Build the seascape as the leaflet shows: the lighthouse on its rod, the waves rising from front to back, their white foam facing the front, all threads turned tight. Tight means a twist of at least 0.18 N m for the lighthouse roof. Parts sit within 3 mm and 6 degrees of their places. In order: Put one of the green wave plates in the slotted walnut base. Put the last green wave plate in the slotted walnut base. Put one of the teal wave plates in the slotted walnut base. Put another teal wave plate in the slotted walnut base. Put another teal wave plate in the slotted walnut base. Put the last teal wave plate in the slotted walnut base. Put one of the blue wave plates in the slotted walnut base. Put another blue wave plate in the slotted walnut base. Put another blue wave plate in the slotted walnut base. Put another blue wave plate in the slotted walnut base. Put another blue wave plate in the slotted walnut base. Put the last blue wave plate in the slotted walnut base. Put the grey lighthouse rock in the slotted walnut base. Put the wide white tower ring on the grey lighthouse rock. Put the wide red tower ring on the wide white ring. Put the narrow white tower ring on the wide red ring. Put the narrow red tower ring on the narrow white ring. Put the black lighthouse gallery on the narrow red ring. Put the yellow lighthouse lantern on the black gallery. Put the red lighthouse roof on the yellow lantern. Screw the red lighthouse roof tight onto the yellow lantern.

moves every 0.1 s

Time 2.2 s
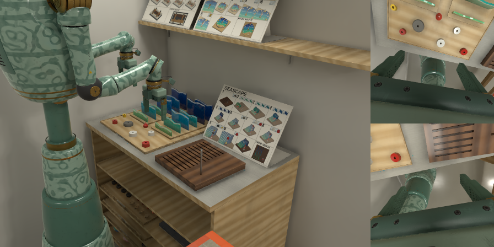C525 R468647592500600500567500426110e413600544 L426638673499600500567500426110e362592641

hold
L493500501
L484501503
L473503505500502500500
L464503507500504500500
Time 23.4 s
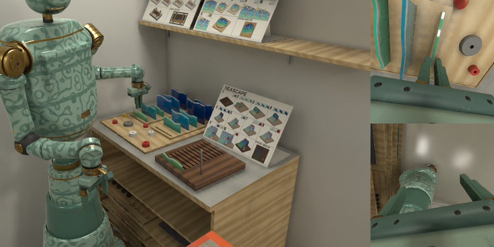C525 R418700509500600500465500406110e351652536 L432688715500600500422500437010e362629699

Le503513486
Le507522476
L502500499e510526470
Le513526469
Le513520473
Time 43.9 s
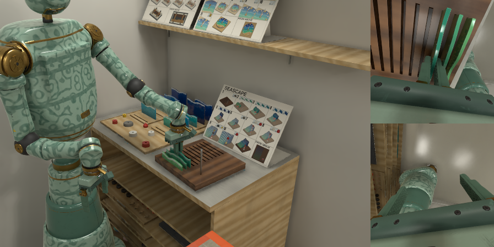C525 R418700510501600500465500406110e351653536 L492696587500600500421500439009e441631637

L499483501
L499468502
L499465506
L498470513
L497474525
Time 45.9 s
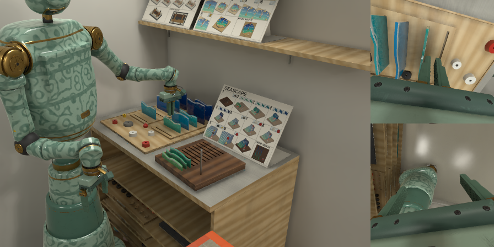C525 R418700510501600500465500406110e351653537 L481679669500600500422500437009e416629699

L496512533e486498508
L497512523
L498508511
hold
L500500500
hold
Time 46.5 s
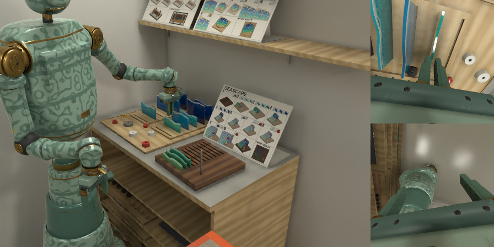C525 R418700510501600500465500406110e351653536 L479684679500600500422500437009e411629701

L500502499500499500513
L500514499
L500527499500500500500
L500530499
L500525500
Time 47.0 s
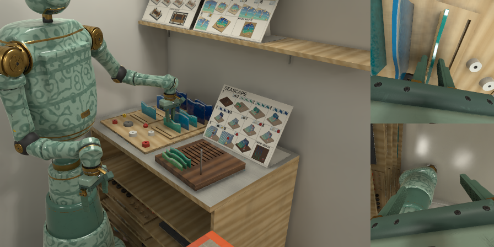C525 R418700510501600500465500406110e351653536 L480694679500600500422500437022e411632698

L500514501
L499505500
hold
hold
L500500500500500500478
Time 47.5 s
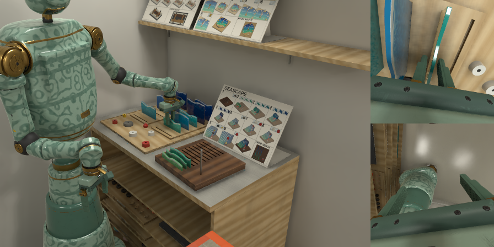C525 R418700510501600500465500406110e351653536 L479697679500600500422500437022e410633697

hold
hold
hold
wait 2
R497500508498500496500 L500492500
R494500518497500492500 L500485499e500498503
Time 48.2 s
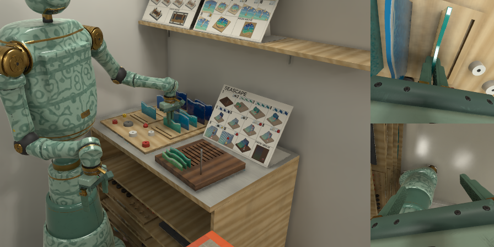C525 R418700511503600499465500406110e349653537 L480696679500600500422500437005e410633697

R491500527495500488500 L500481494
R489499533494500485500 L502481486
R488499536493500483500 L505480474
R489499537493500482500 L507481463
R489499536494500483500 L509482455
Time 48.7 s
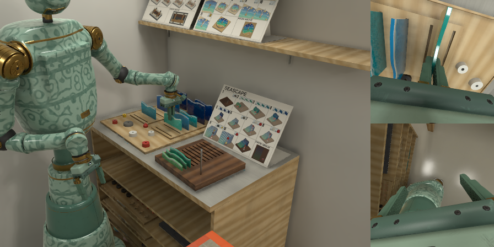C525 R412699528529595488464499407110e324650541 L482686669500600500422500437005e415632696

R490498532495500485500 L510483451500501500500e523506476
R493498525496500488500 L510485448e524507471
R495499518497500491500 L510486447e524505469
R497500509 L510486447e525503467
L510487447e524502465
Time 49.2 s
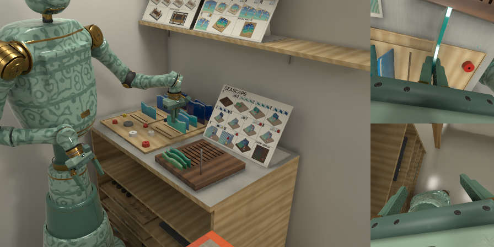C525 R408699540547587482464500407110e311644543 L487678642500600500422500437005e428635680

R500500500 L509489448500501500500e522501463
L508491448
L508495447
L508500447
L509505447499501499500
